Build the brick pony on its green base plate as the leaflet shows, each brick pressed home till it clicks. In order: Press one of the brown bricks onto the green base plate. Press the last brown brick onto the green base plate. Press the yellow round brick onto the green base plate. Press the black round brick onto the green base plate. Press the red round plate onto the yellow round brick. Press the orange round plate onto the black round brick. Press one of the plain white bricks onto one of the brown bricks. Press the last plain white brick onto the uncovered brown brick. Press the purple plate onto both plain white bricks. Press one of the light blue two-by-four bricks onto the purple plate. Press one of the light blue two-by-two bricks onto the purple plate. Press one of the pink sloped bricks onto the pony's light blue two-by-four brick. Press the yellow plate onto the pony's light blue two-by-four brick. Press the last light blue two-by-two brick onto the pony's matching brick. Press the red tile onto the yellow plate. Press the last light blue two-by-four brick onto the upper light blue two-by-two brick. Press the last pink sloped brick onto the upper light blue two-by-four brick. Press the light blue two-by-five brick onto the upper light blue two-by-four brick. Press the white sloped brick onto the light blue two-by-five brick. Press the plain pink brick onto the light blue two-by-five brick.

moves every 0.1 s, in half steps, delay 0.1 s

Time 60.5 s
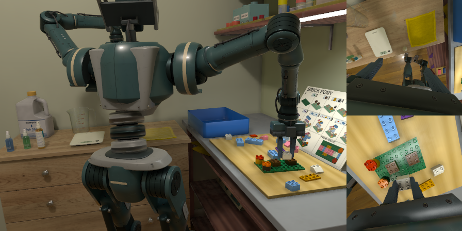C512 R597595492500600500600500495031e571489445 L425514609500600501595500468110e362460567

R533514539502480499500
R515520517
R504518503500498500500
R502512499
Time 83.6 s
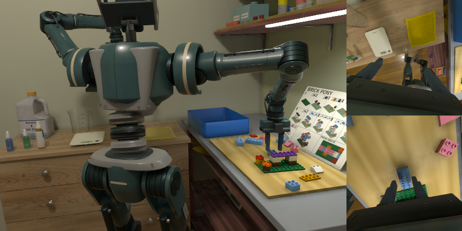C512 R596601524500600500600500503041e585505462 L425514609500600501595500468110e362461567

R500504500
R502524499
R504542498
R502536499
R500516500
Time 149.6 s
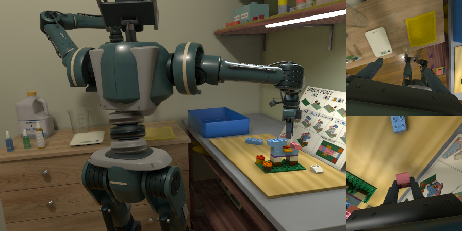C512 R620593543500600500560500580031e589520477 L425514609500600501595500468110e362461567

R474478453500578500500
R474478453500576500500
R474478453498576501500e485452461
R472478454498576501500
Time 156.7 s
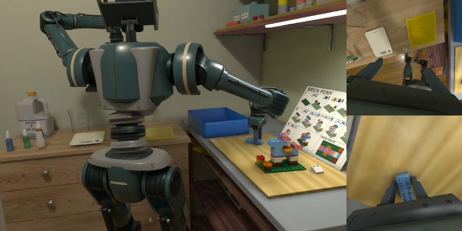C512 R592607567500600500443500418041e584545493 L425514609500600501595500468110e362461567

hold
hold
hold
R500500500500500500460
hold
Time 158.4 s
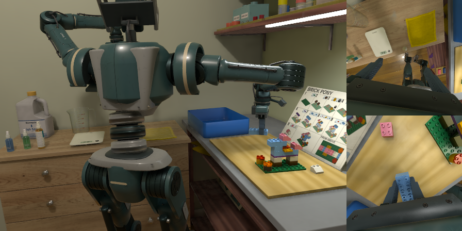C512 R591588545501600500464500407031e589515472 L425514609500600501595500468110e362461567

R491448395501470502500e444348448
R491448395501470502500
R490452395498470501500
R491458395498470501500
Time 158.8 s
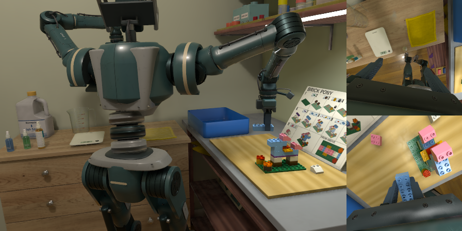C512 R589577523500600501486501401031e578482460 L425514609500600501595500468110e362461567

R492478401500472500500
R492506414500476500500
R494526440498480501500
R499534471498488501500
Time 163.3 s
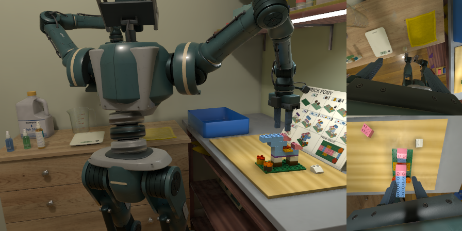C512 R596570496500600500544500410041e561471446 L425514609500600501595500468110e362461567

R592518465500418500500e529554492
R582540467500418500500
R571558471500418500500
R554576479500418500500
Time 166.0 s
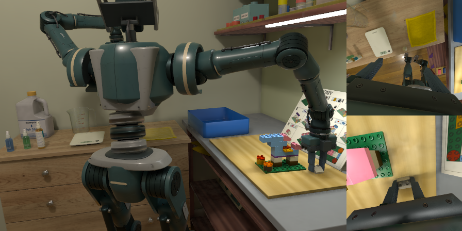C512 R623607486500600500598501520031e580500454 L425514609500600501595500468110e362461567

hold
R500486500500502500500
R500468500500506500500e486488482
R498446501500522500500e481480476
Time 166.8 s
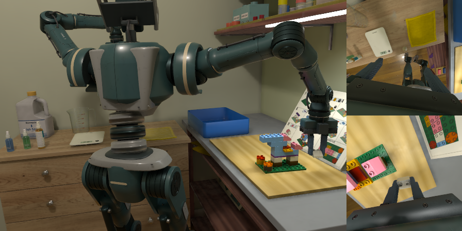C512 R621589486500600500599500485031e575492448 L425514609500600501595500468110e362461567

R450406516500580500500
R430426522500580500500e454446481
R415446527500582500500
R404468531500582500500
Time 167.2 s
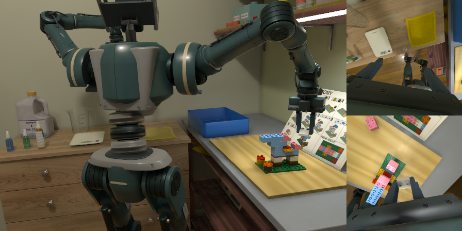C512 R609571490500600500574500433031e566480444 L425514609500600501595500468110e362461567

R398486534500580500500
R404500531501574502500
R417508526501566502500
R443516520500548500500
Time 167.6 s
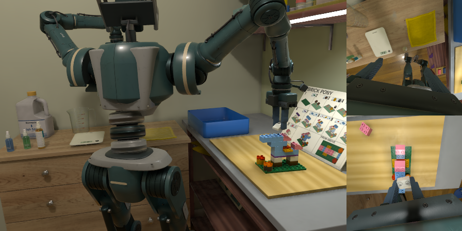C512 R589569496500600500529500404031e559469445 L425514609500600501595500468110e362461567

R470522511500526500500
R488520504
R497514499
R500506500500502500500
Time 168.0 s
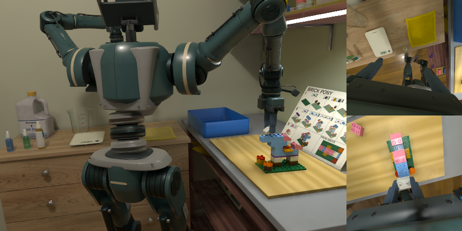C512 R583573498500600500512500401031e560467448 L425514609500600501595500468110e362461567

hold
hold
hold
R504502498503500501500
R505506497504500500500
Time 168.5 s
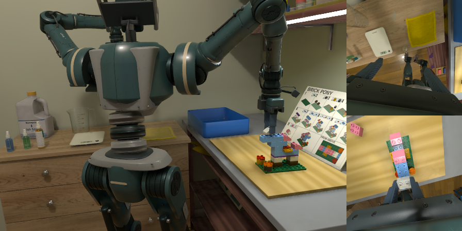C512 R583573498500600500511500401031e560467448 L425514609500600501595500468110e362461567

R504506498
R503504501
R500506500
R500508500e505508497
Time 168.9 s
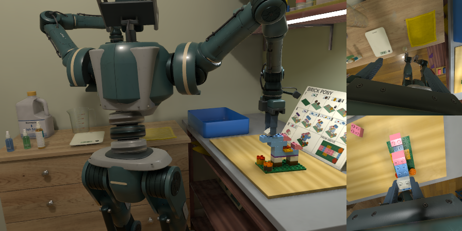C512 R583574498500600502511502401031e560468448 L425514609500600501595500468110e362461567

hold
hold
hold
R502506499
R503510501
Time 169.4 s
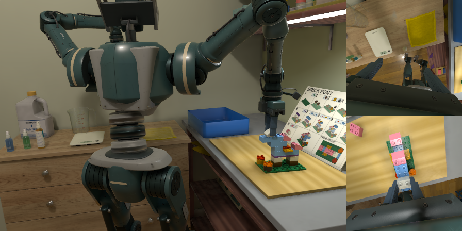C512 R583575498500600502511502401031e561469447 L425514609500600501595500468110e362460567

R503514501
R503516501
R503516501
hold
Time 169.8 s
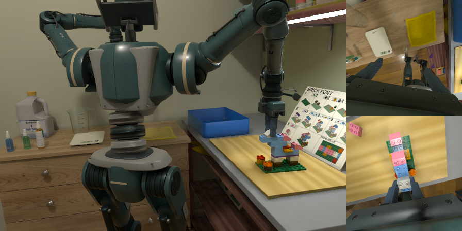C512 R583576498500600502511502401031e562469448 L425514609500600501595500468110e362460567

R502508499
R502500499
R502498499
hold
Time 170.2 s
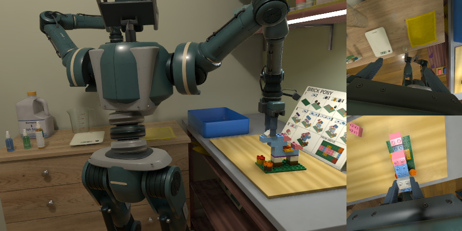C512 R583576498500600502511502401031e561469448 L425514609500600501595500468110e362461567

hold
hold
R500498500500500500510
hold
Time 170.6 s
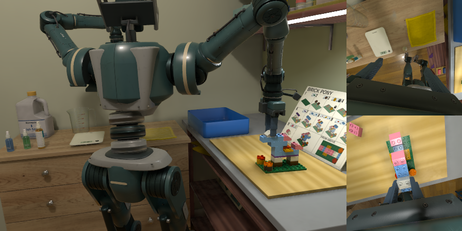C512 R583575498500600502511502401034e561469448 L425514609500600501595500468110e362461567

hold
hold
R500498500
R501484502
R502470504500496500500
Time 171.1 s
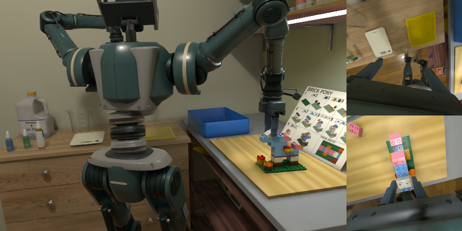C512 R583575498500600502511502401041e561469448 L425514609500600501595500468110e362460567

R513462512500478500500
R525466523500456500500
R539484536500438500500
R549506547500426500500
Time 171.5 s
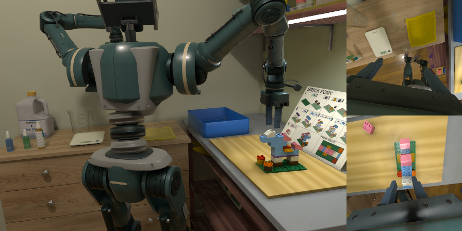C512 R587568502500600502532501405041e559469446 L425514609500600501595500468110e362460567

R552522550500422500500
R550530551500422500500
R549532549500422500500
R549534549500422500500
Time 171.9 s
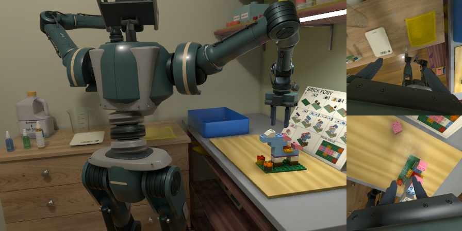C512 R597572512499600501577501437041e571479451 L425514609500600501595500468110e362461567

R550536546500420500500
R549536547500420500500
R549534547500422500500
R549534547502422499500
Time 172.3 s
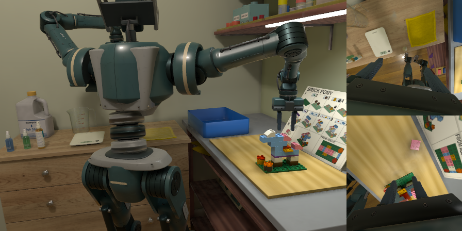C512 R609580523499600500600501496041e583495461 L425514609500600501595500468110e362461567

R549538547502420499500
R549540547502420499500
R545544544502420499500
R540548540502422499500
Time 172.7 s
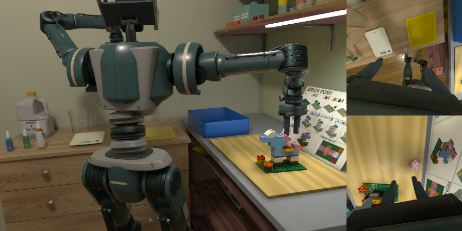C512 R619589533499600500586501551041e588510469 L425514609500600501595500468110e362461567

R532548533499430498500
R523548524499440498500
R513540513502460499500
R506532504502478499500
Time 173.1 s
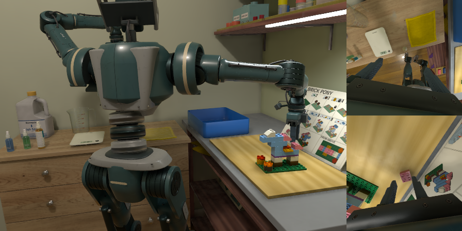C512 R624597538500600499559501581041e589520475 L425514609500600501595500468110e362461567

R502520499
R500510500
hold
R500500500
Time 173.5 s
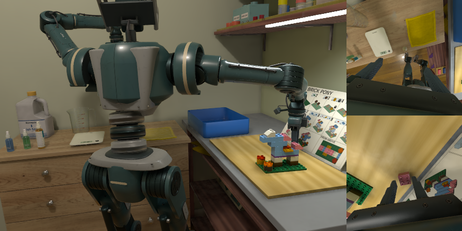C512 R625601539500600500554500584041e589522477 L425514609500600501595500468110e362461567

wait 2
R503522501
R503540501500502500500
R503536501
R500518500
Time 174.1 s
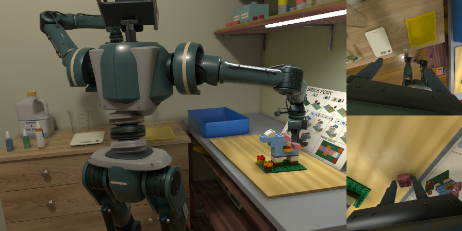C512 R625605539500600500555500584041e589524478 L425514609500600501595500468110e362461567

hold
hold
hold
hold
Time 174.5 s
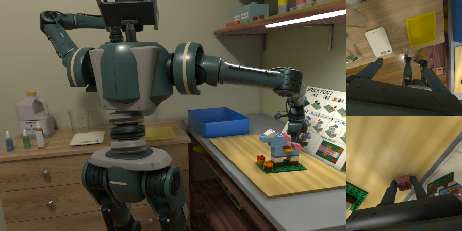C512 R625607539500600500555500583041e589526479 L425514609500600501595500468110e362461567

R500500500500500500460
hold
hold
hold
hold
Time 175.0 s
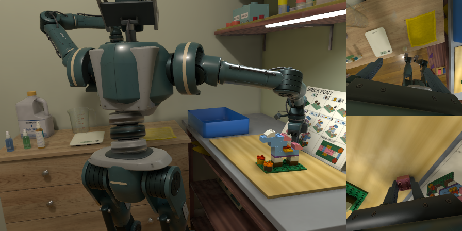C512 R625607539500600500555500583031e589526479 L425514609500600501595500468110e362461567

hold
R500492500
R500474500
R498452496500494500500
R494430492500484500500
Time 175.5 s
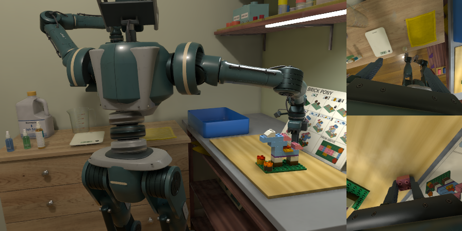C512 R625604539500600500555500584031e589524478 L425514609500600501595500468110e362461567

R483416480501476502500
R469410464501470502500
R453416447498468501500e480404438
R442428433498466501500e469404435
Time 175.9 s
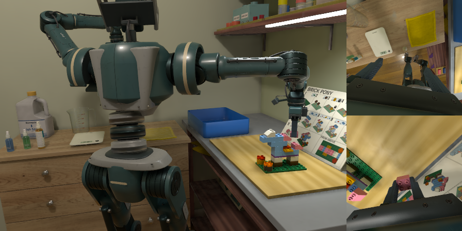C512 R619585532501600500536500593031e587507467 L425514609500600501595500468110e362461567

R435442425499466503500e457402432
R431452421501466502500e446406433
R427458418499466503500e437412438
R426460416499466503500e430426437
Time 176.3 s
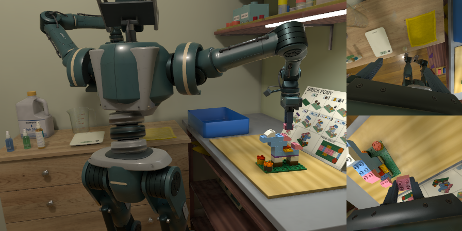C512 R607575517501600500515500599031e580491457 L425514609500600501595500468110e362461567

R431470421499468503500e428438442
R437484429501472502500
R453502447501478502500
R474518471500488500500
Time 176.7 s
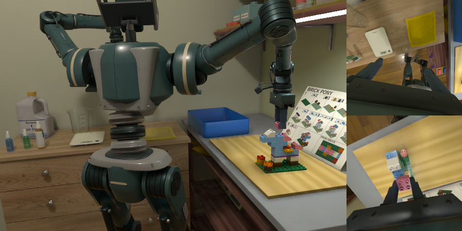C512 R592570501500600500491500600031e563477443 L425514609500600501595500468110e362461567

R492522488498494501500
R498516496
R500508500
hold
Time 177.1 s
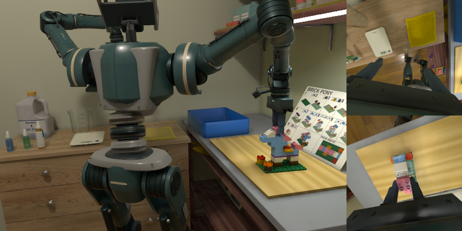C512 R591573499500600500488500599031e563477443 L425514609500600501595500468110e362461567

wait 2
R500502500500502500500
R497504499
R497506499
hold
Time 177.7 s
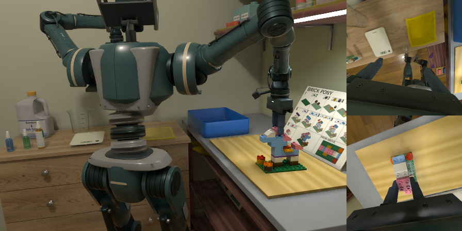C512 R590574499500600500489500599031e563477443 L425514609500600501595500468110e362461567

R500506500
R500508500
hold
R500504500
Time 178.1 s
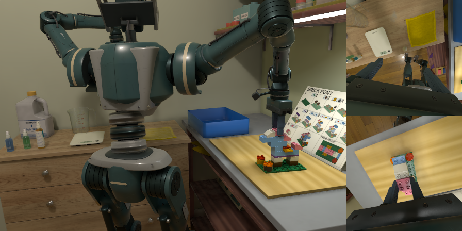C512 R590575499500600500489500599031e564477444 L425514609500600501595500468110e362461567

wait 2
R500512500
R500518500501500497500
R500520500
R500518500500500500500
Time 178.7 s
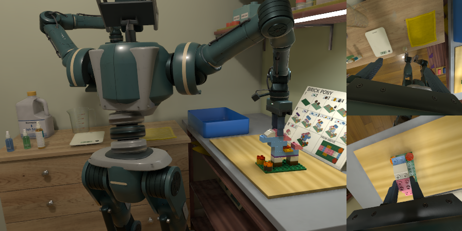C512 R590576499501600500490500599031e564477444 L425514609500600501595500468110e362461567

R500510500
R500502500
R500500500
hold
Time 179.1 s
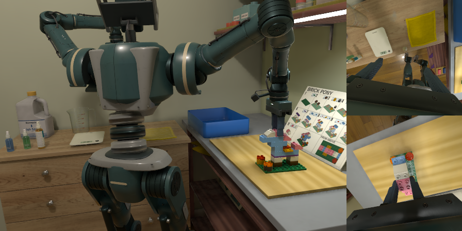C512 R590576499501600500490500599031e564477444 L425514609500600501595500468110e362461567

hold
hold
R500500500500500500526
hold
hold
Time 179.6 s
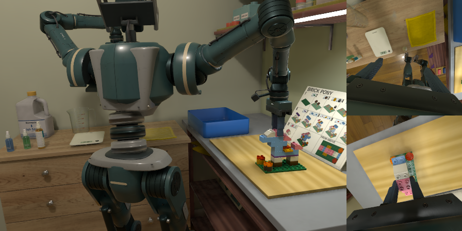C512 R590576499501600500490500599031e564477444 L425514609500600501595500468110e362461567

hold
hold
hold
R500498500
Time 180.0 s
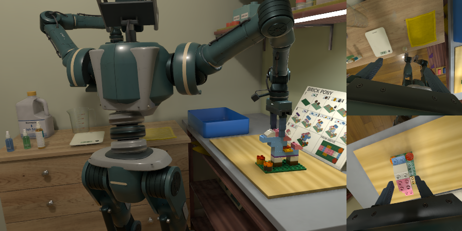C512 R590576499501600500490500599057e564477444 L425514609500600501595500468110e362461567

R500484500
R500468500
R497450499
R493440495
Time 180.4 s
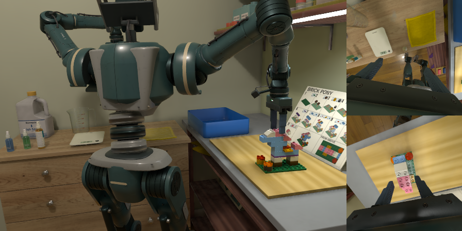C512 R590570499501600500490500599057e561475442 L425514609500600501595500468110e362461567

R472440480
R450446467e426478461
R447464466e433496456
R456482471e450516458
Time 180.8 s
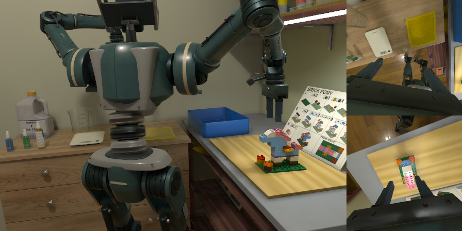C512 R583559494502600500490500599057e551471437 L425514609500600501595500468110e362461567

R464492473e458532456
R465492475e462574443
R466492477e471618434
R469496478e479650441
